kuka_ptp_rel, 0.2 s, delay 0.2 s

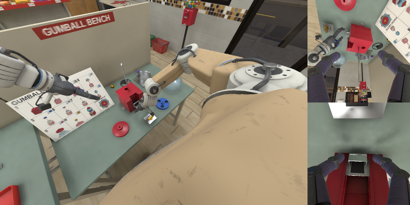R joints 72 39 -114 101 -39 -46 51, 431 -275 48, 48 -4 -88, 4 100 -2, 56, tips 0 -37 146, 0 36 146. L joints 104 1 -92 69 -62 12 4, 474 -59 334, 16 -47 -87, 94 34 0, 76, tips 0 47 146, 0 -45 147. Torso joints 564. Base. Head -44 53. Camera 71 -54 665, 43 -42 -80, -70 -71 0

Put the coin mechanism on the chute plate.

R: PTP_REL {A1 1.29, A2 -0.68, A3 1.96, A4 -0.17, A5 -6.97, A6 3.76, A7 3.54}
R: GRIP(64.9)
R: SET_thumb({thumb_x 0.0, thumb_y -4.1, thumb_z -0.1})
R: SET_index({index_x 0.0, index_y 4.8, index_z 0.0})
L: PTP_REL {A1 0.00, A2 0.03, A3 0.02, A4 0.05, A5 0.00, A6 -0.02, A7 0.02}
L: GRIP(76.2)
